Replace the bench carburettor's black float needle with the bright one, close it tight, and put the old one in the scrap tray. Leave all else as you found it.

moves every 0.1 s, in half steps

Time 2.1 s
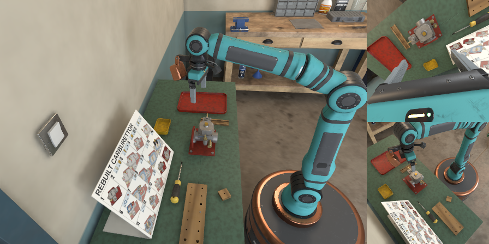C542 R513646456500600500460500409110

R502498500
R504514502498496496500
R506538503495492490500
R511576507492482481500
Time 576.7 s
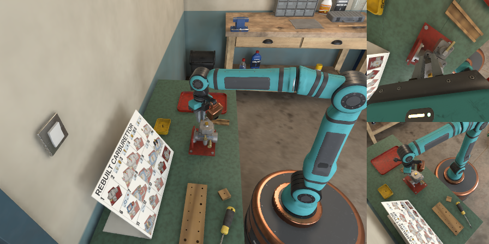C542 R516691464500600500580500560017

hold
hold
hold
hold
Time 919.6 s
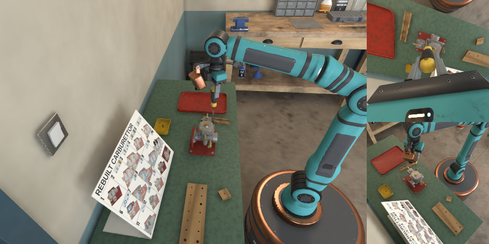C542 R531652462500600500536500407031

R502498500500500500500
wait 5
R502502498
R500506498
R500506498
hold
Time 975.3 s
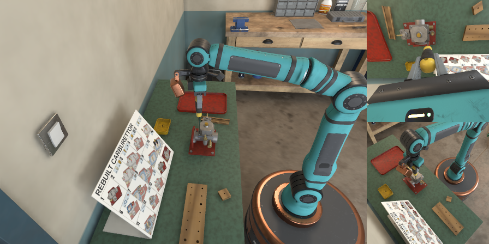C542 R513652445500600500505500400031

hold
hold
hold
R504498500500544500500
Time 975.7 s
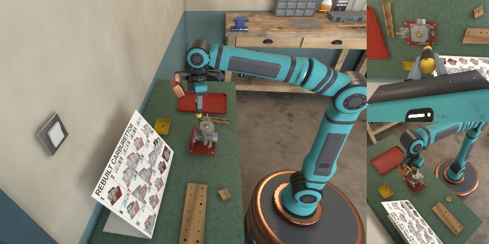C542 R513653446500600500512500401031

R504500500502590500500
R504500500502626500500
R502500500500634500500
R502500502500634500500
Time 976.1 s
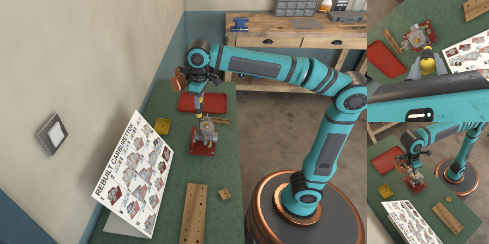C542 R513653446500600500452500412031

R504500502500634500500
R504500500500634500500
R504500500502636500500
R504500500500636500500
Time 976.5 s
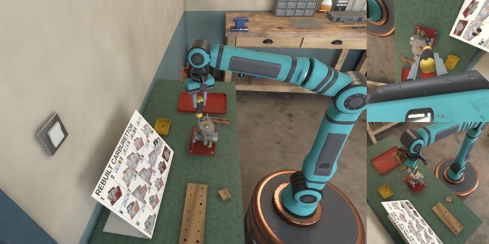C542 R513653446500600500403500475031

R504500500500636500500
R504500500500634500500
R502500498500634500500
R502500498500634500500
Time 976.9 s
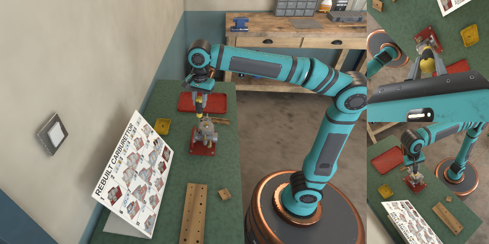C542 R513653446500600500415500553031

R502500498500636500500
R502500498500636500500
R502496500500608500500
R502492500500562500500
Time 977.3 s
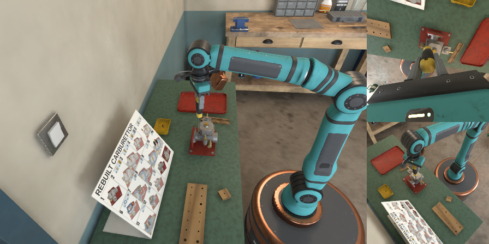C542 R513654445500600501479499598031

R502488500500498500500
R504490500500442500500
R504492502500402500500
R502496502500380500500
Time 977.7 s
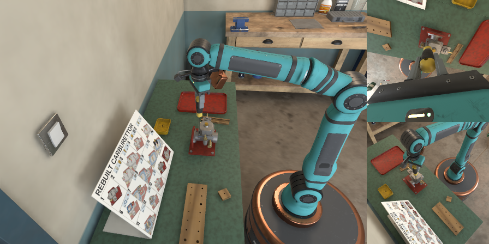C542 R513653446501600500460500592031

R502496502500370500500
R500498500500368500500
R500498500500366500500
R500498500498366500500
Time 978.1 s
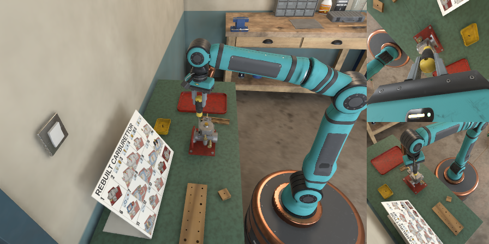C542 R513653446501600501407500536031

R502496500498366500500
R502496500498366500500
R502496500500368500500
R502498500500368502500
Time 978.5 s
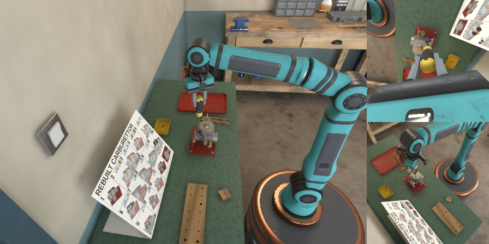C542 R513652446501600500409501458031

R502498500500368500500
R502498500498366500500
R502496498498366500500
R502498498498376500500
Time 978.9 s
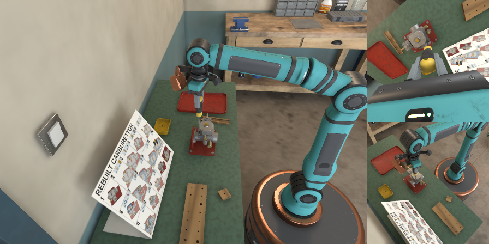C542 R513653446500600500468500405031

R502496498500396500500
R502500500500424500500
R502504500500458500500
R502506500
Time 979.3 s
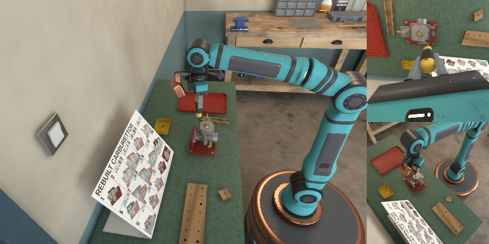C542 R513653445500600500519500402031

hold
hold
R502498500500500500500
hold
hold
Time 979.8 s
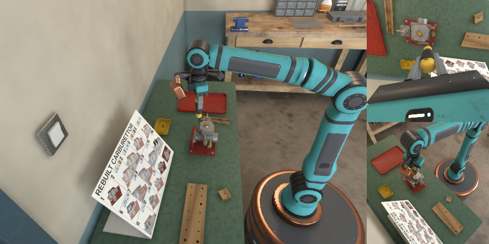C542 R513654445500600500520500402031

R502498502500544500500
R502500502500590500500
R504500502500626502500
R504500502502634500500
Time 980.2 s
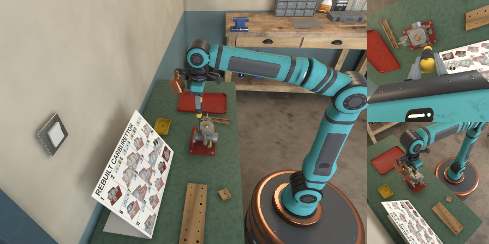C542 R513654446500600500469500405031

R504500500502634500500
R502500502500634500500
R504500500500634500500
R504500500500636500500
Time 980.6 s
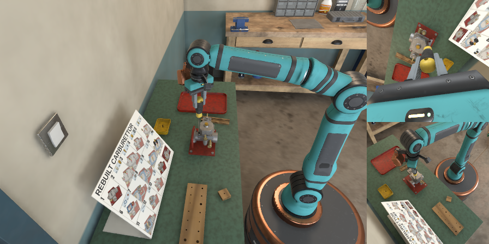C542 R513654446500600500410500457031

R504500500502636500500
R504500500500636500500
R504500500500634500500
R504500500500634500500
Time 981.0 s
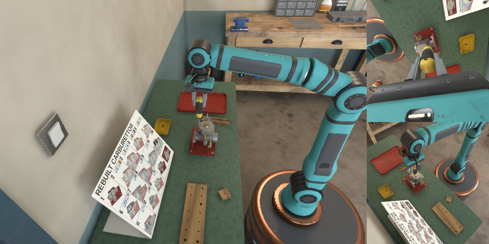C542 R513654446500600500407500536031

R502500498500634500500
R502500498500636500500
R502500498500636500500
R502496500500608500500
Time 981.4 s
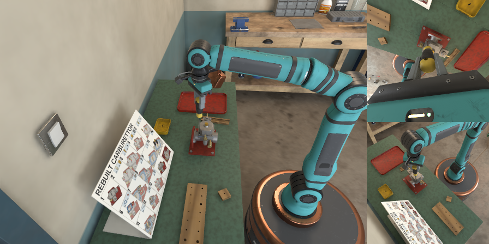C542 R513654446500600501463500593031

R502492500500562500500
R502488500500498500500
R504490500500442500500
R504492500500402500500
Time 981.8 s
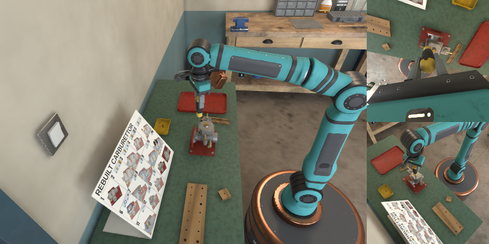C542 R513653446501600500467500594031

R502496502500380500500
R500496502500370500500
R500498502500368500500
R502498500500366500500
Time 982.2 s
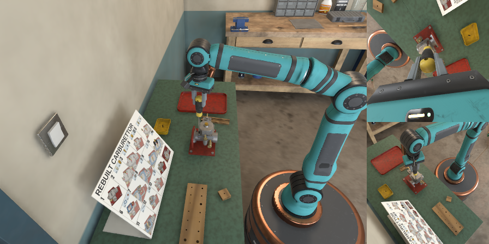C542 R513653446501600501407500537031

R502498500498366500500
R502496500498366500500
R500496500498368500500
R500496500500368500500
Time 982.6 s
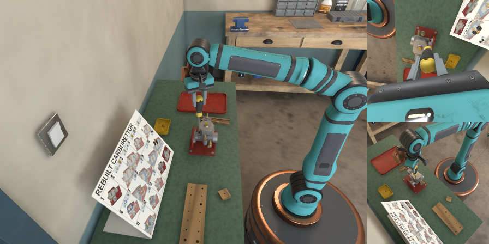C542 R513652446501600500409501459031

R502498498500366502500
R502498498500366502500
R502498498498366500500
R502496500500368500500
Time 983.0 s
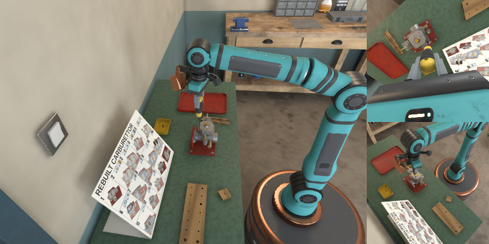C542 R513653445500600500467500406031

R502498500500376500500
R504496500500396500500
R504498500498424500500
R502504500498458498500
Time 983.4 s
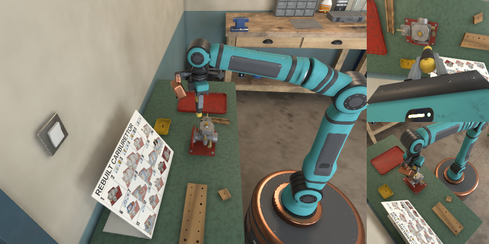C542 R513653445500600500526500403031

R502506500
R502504500
hold
hold
